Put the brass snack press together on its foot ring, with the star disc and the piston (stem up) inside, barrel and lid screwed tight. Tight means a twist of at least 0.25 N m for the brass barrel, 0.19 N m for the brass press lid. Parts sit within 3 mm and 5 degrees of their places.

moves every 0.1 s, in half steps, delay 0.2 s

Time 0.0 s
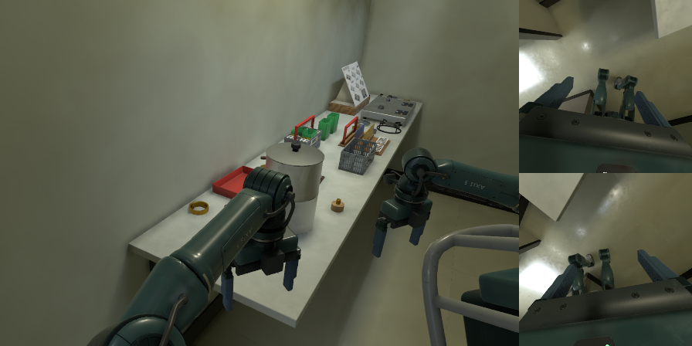C526 R590631427499600500590501545110e660589404 L509623375500600500589501545110e476582308

hold
B502501500
B508504501
B516507502
B525511503
B533515503
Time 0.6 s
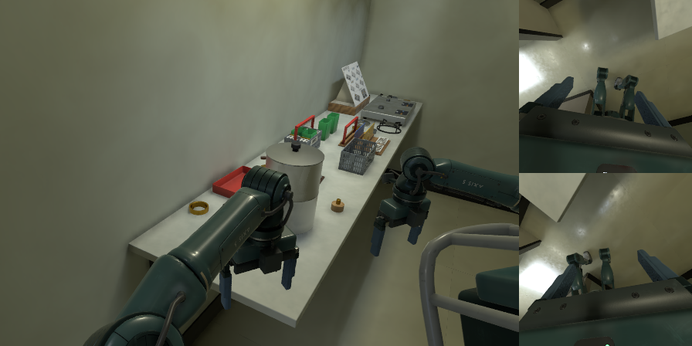C526 R587631429499600500589501545110e657589407 L507623376499600500589501545110e474582310

B540519504
B546522505
B551524505
B556526505
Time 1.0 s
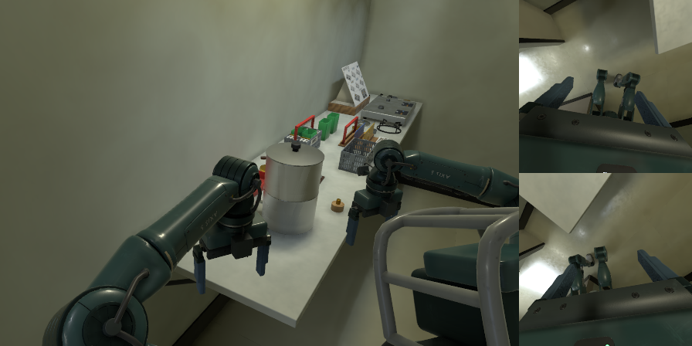C526 R571631440499600500589501546110e642589419 L492623386499600500589501546110e460582319

B560527506
B563529507
B564530507
B565530507
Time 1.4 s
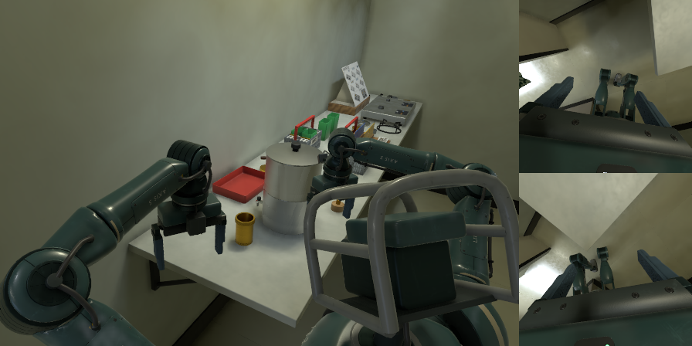C526 R547631457499600500588501547110e618589437 L469623402499600500588501548110e438582334

B564530507
B563529506
B560528506
B556526506
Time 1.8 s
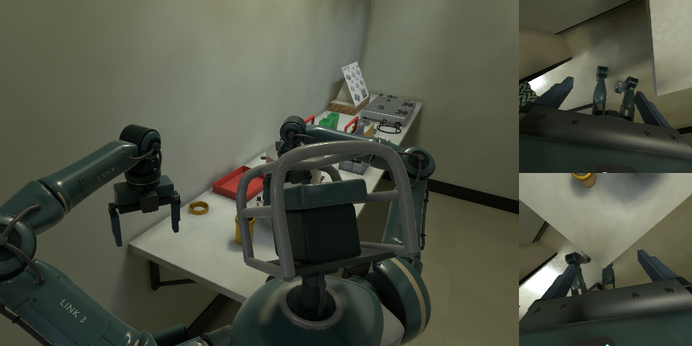C526 R520631475499600500587501549110e592589456 L443623418500600500587500549110e413582350

B552524505
B546522505
B540519504
B533515503
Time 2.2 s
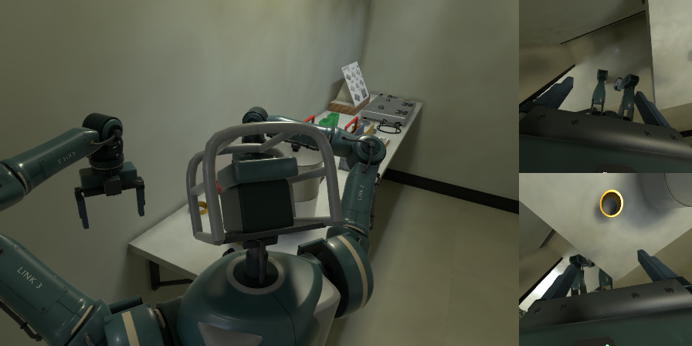C526 R500631488500600500586501550110e575589468 L423623430500600500586500551110e397582359

B526511503
B518508502
B509505501
hold
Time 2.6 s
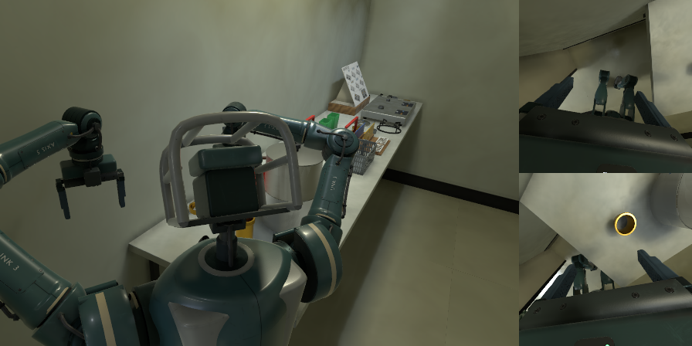C526 R486631497500600500586501551110e558589479 L410623438500600500586500552110e382582368

hold
hold
hold
hold
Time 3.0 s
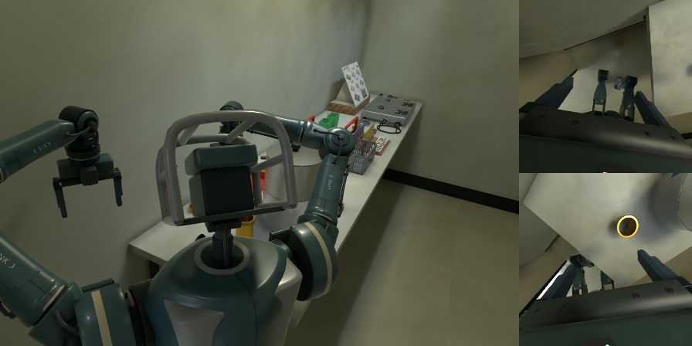C526 R486631497499600500586501551110e558589479 L410623438500600500586501552110e382582369

hold
R486512526504500502486
R470526555508500506500
R459538576512500508500
R453542586514500509500e460514519
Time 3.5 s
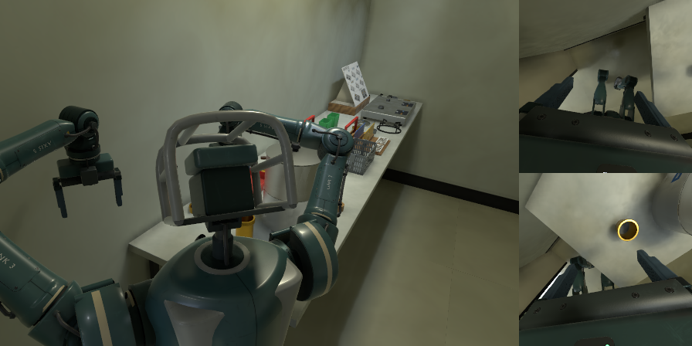C526 R484633500498600502586501551104e557589480 L410623438499600500586501552110e382582369

R449544591514500509500e454514518
R448546593516500509500
R448546593516500509500
R450544594516500509500
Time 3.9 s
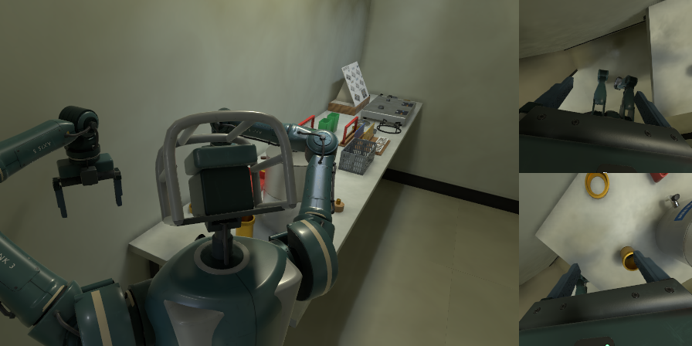C526 R473643521492599512586501551096e546594485 L409623438499600500586501552110e382582369

R448544593516500509500
R448548593517500510500
R452558586517500510500e448536513
R458570577517498510500
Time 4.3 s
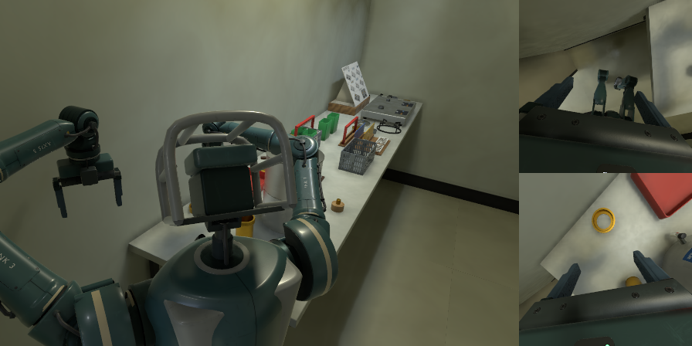C526 R462652541486596523586501551096e534602490 L410623438499600500586501552110e382582369

R465580561516498509500
R474586547516500509500
R480576533514500509500
R488560521510500507500
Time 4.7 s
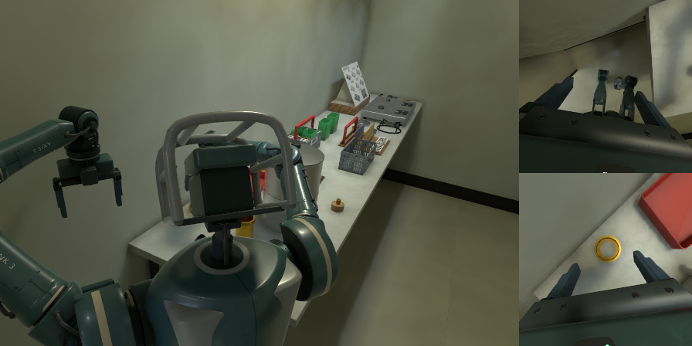C526 R455669554480592533586500552096e527611493 L410623438500600500586501552110e382582369

R493532510
R498510504
hold
R500500500
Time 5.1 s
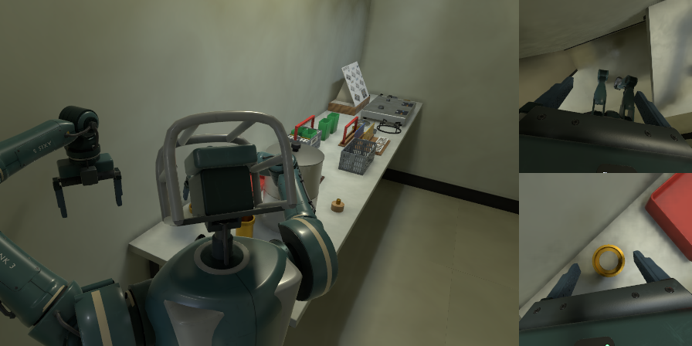C526 R453677557477590537586500552096e526616494 L410623438500600500586501552110e382582369

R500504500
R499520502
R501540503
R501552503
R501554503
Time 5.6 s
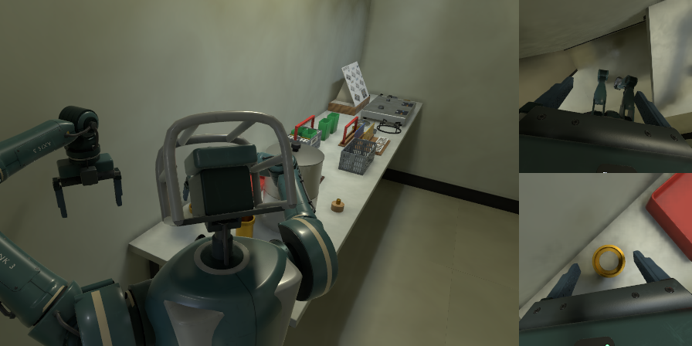C526 R453680558477590537586500552096e526618494 L410623438500600500586501552110e382582369

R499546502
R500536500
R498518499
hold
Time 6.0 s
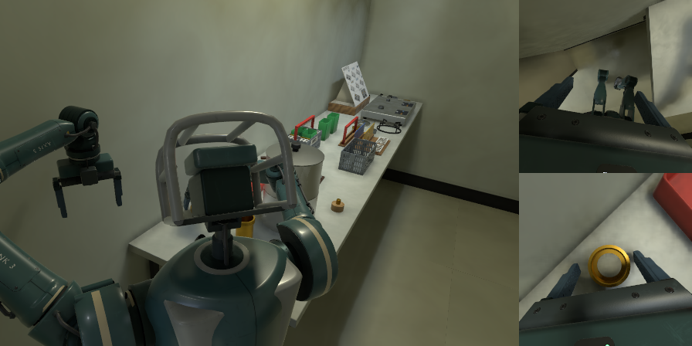C526 R454690558477590537586500552096e525623495 L410623438500600500586501552110e382582369

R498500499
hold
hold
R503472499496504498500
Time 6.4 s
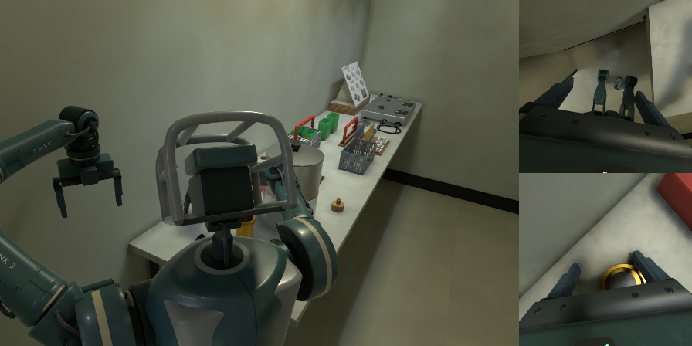C526 R453692558477590537586500552096e524623495 L410623438500600500586501552110e382582369

R505444498489508495500
R518426489480514491500
R539432478471520487500
R562454465464526483500e498472495
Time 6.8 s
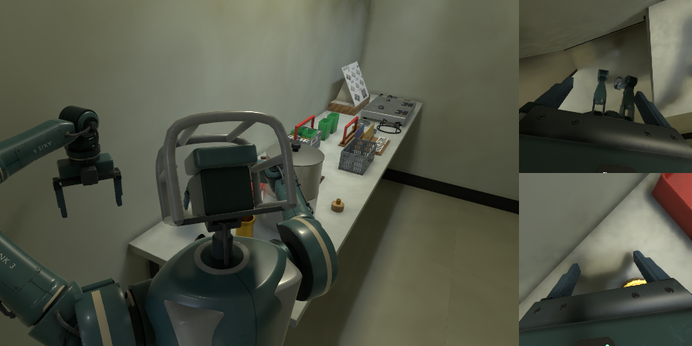C526 R454686558480591535587501549096e524621494 L410623438500600500586501552110e382582369

R576482456459528483500
R569498459463524485500
R555500471470518488500
R530502483484510492500
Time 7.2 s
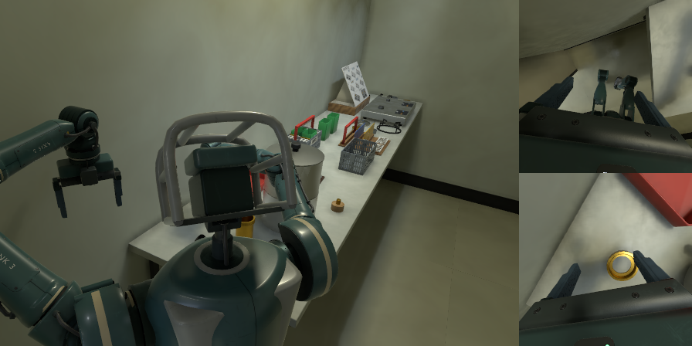C526 R465676551494599513594501533096e524615493 L409623438500600500586500552110e382582369

R511502494
hold
hold
R500500500
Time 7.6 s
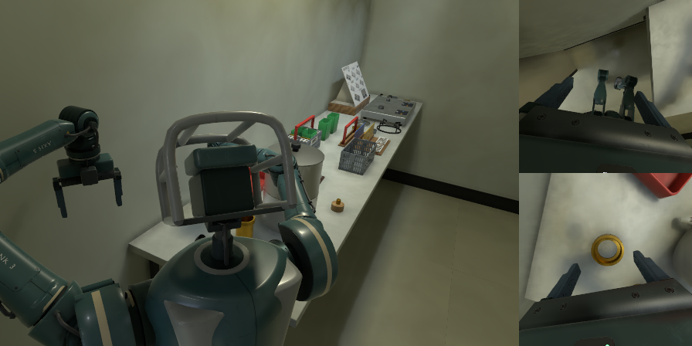C526 R473676547500600500597500525096e526616494 L410623438500600500586501552110e382582369

hold
R501512498
R503532497
R505552498
R503560497
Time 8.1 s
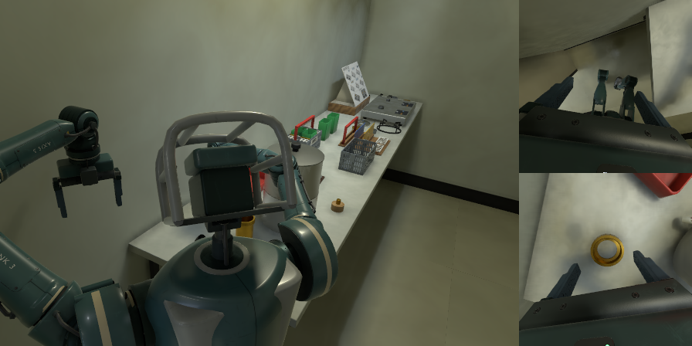C526 R473678546500600500597500525096e526616494 L410623438500600500586501552110e382582369

R503556497
R501544498
R500528500
R500512500
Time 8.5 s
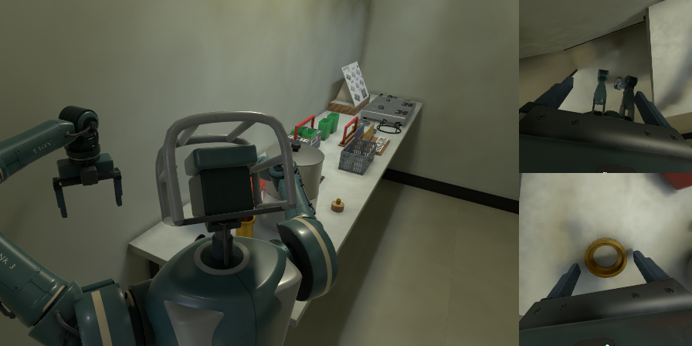C526 R474690546500600500597500525096e527622495 L410623438500600500586501552110e382582369

hold
R500500500
hold
R500500500500500500467
hold
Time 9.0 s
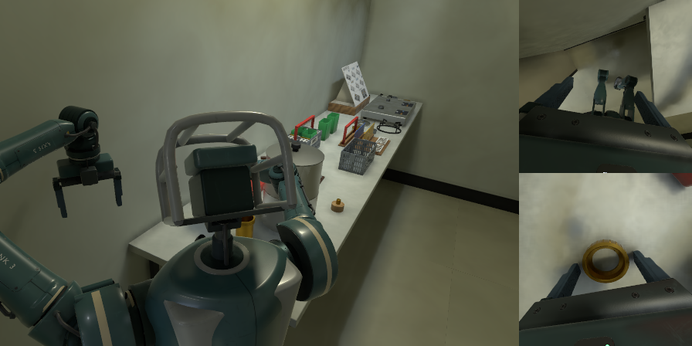C526 R474692546500600500597500525096e527623495 L410623438500600500586501552110e382582369

hold
hold
hold
hold
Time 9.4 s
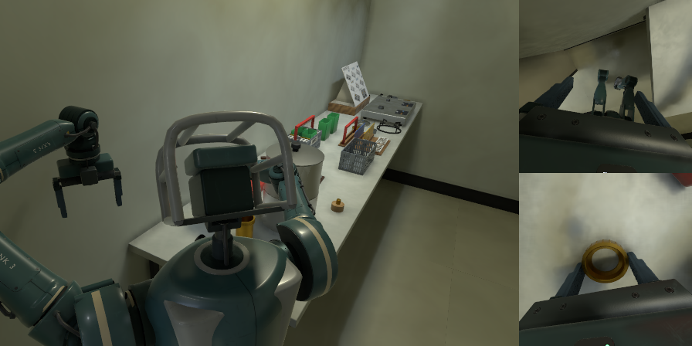C526 R474692546500600500597500525075e527623495 L410623438500600500586501552110e382582369

R500482500
R498452499
R493436477
R486446439e529450494
R481470408e535450492
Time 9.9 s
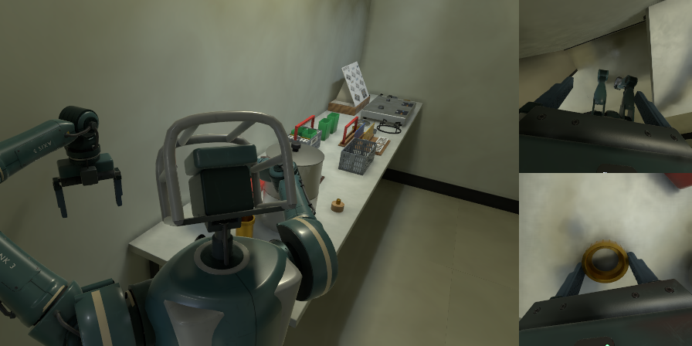C526 R474686546500600500597500525075e529619495 L410623438500600500586501552110e382582369

R479488393
R482496390
R489498389
R507498389
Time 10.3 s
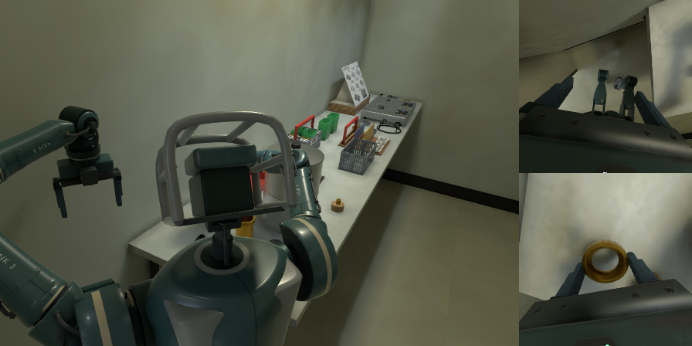C526 R470681529500600501597500525075e534611493 L410623438500600500586501552110e382582369

R526500391e543472489
R548498401
R567498412
R580500422
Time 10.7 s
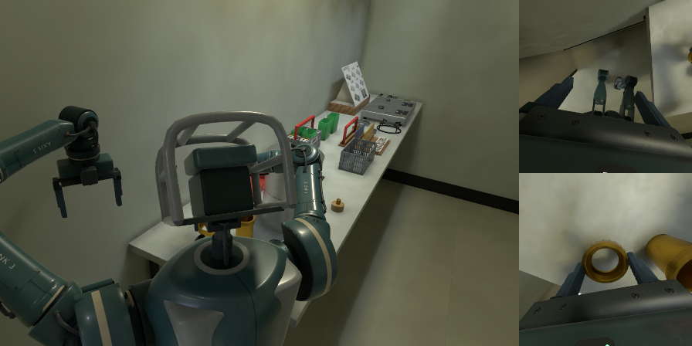C526 R472681503500600501597500525075e545605491 L410623438500600500586500552110e382582369

R585500429
R582498437
R573498443e575524480
R553500463e551526486
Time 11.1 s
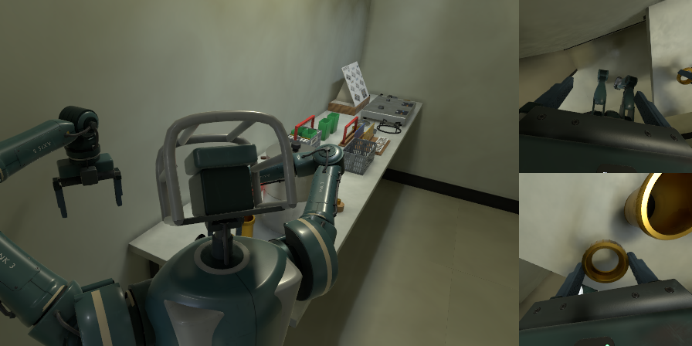C526 R488680486499600500597501525075e563606487 L410623438500600500586500552110e382582369

R525500485
hold
hold
hold
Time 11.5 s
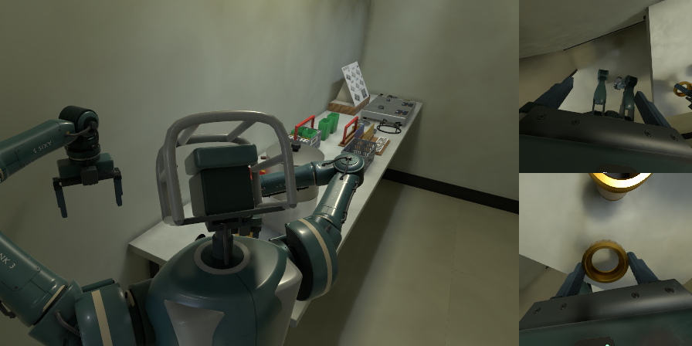C526 R497680480500600500597501525075e570609485 L410623438500600500586500552110e382582369

B498498500
B494494501
R501498498 B489489501
B484483502
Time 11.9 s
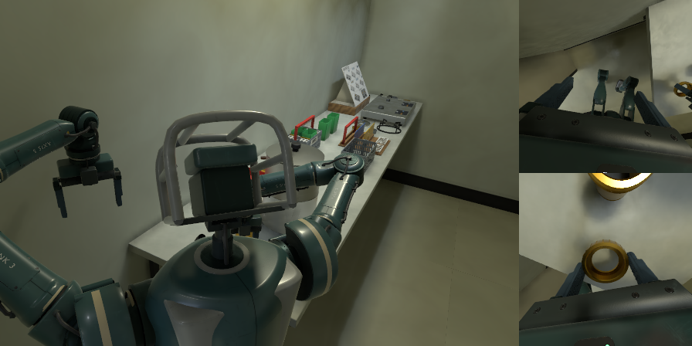C526 R497681480500600500597500525075e571609485 L410623438500600500586500552110e382582368

B479477502
B474472503
B470469503
B467466503
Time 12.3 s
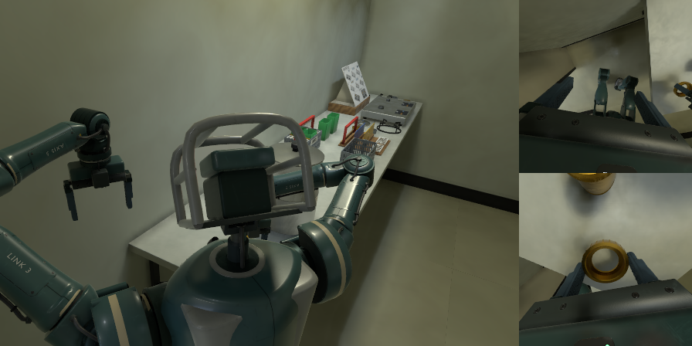C526 R506680478500600500597500526075e579609483 L418623435500600500585500552110e391582366

B466464504
B466463504
B466464504
B467466503
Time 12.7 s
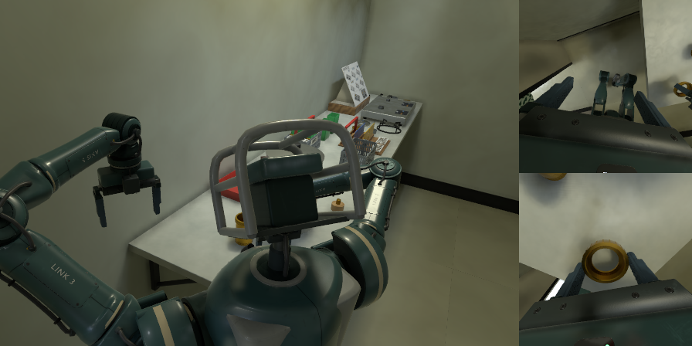C526 R527680473500600500596500527075e602609479 L440623430500600500585501553110e416582359

B470468503
B473471503
B477476503
B482481502
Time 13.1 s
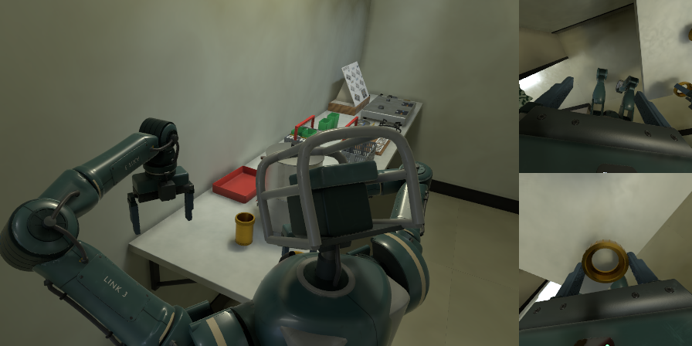C526 R543680470500600500596500528075e616609477 L457623426499600500584501554110e431582356

B487487501
B493492501
hold
B501498500
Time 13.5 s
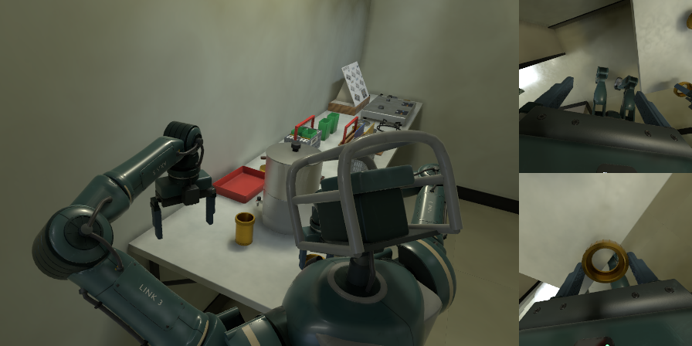C526 R555680467500600500596501528075e628609475 L469623423499600500584501554110e443582353

B502495500
B502491501
B502487501
B503484501
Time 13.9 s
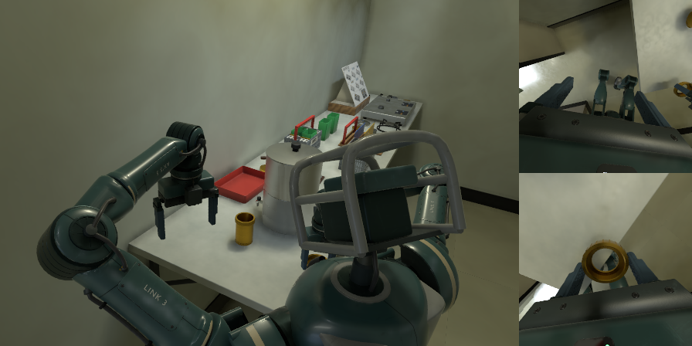C526 R556680468500600500596500528075e629609476 L469623424500600500584500554110e445582354

B504482501
B505479502
B506476502
B506474502
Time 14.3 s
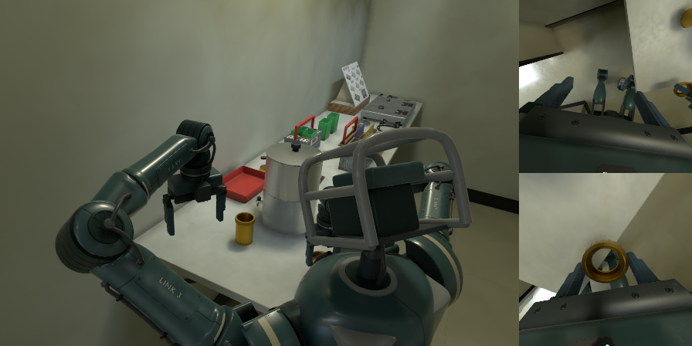C526 R560680474500600500596500529075e634609482 L474623429500600500584500555110e450582359

B506472502
B507469503
B508467503
B508466503
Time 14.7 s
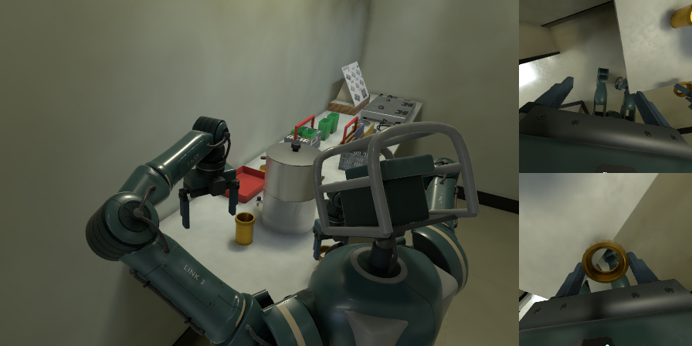C526 R568680482500600500596500529075e642609492 L482623436500600500583500555110e459582367

B509464503
B509463503
B509461503
B509461503
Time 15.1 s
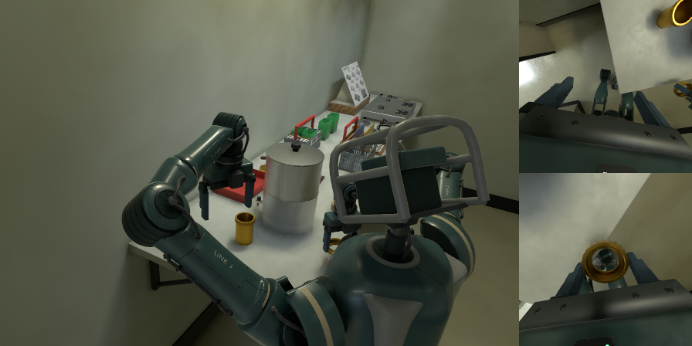C526 R576680492500600500595500530075e649609501 L491623445500600500583500556110e466582375

B509460503
B510460503
B510460503
B510460503
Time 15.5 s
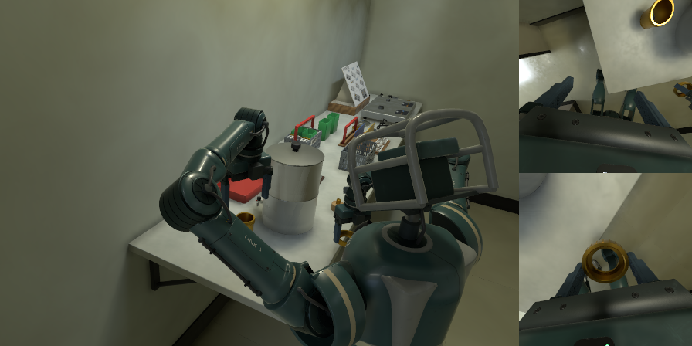C526 R588680506500600500595500531075e662609517 L503623459500600500582500557110e481582390

B509460503
B509461503
B509462503
B509463503
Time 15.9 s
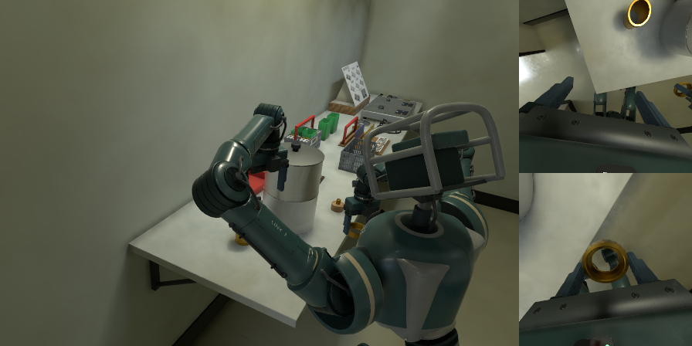C526 R597680518500600500595500532075e670609528 L513623470500600500582501557110e490582399

B508464503
B508466503
B508468503
B507470503
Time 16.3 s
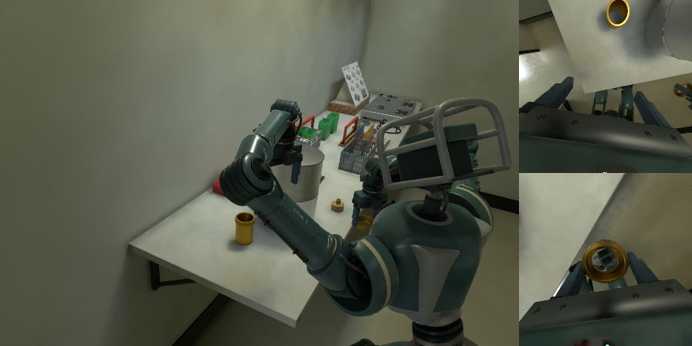C526 R607680530500600500595500533075e680609541 L523623481500600500581501558110e501582410

B506472502
B506475502
B506477502
B505480502
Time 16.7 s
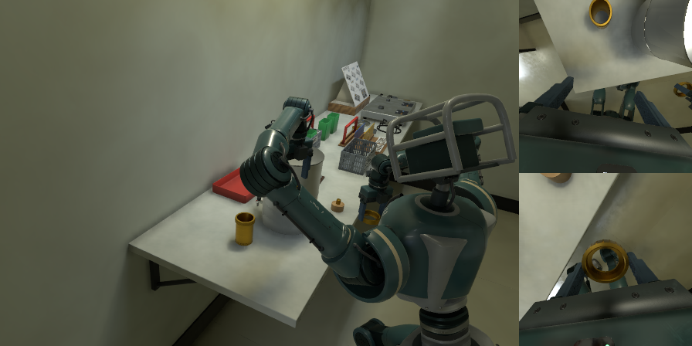C526 R616680541500600500594500533075e689609553 L533623492499600500581501559110e512582421

B504483501
B503486501
B502489501
B502492501
